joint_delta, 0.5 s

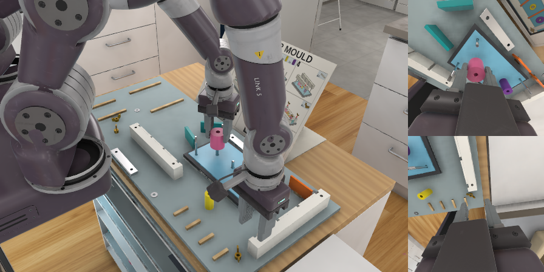R joints 32 22 40 105 2 13 -35, 322 -354 131, 0 1 -100, 1 -100 -1, 41. L joints -32 52 23 68 0 37 62, 467 -61 103, 0 1 -100, 50 -87 -1, 38. Torso joints 816. Base. Camera -27 -658 687, 48 64 -61, 80 -60 0

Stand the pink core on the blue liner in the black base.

L498526506487500478502490 B500500500
